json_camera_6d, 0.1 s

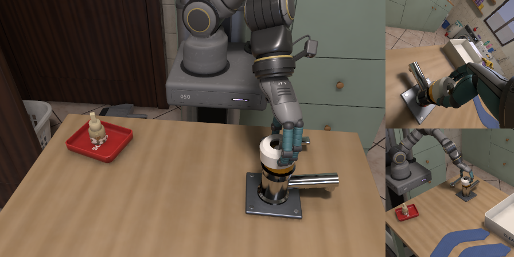R 148 29 574, 2 78 63, 12 62 -77, 50, tips 11 9 105, 16 70 105, 0 72 105. Camera 516, -3 -77 -63
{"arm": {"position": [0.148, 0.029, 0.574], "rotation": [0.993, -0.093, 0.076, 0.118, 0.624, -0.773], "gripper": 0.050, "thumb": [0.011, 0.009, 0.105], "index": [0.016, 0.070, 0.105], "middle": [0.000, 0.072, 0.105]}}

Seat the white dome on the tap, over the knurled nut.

{"arm": {"position": [0.148, 0.042, 0.584], "rotation": [0.993, -0.092, 0.077, 0.118, 0.627, -0.770], "gripper": 0.034, "thumb": [0.021, 0.062, 0.079], "index": [0.017, 0.033, 0.093], "middle": [0.003, 0.050, 0.099]}}
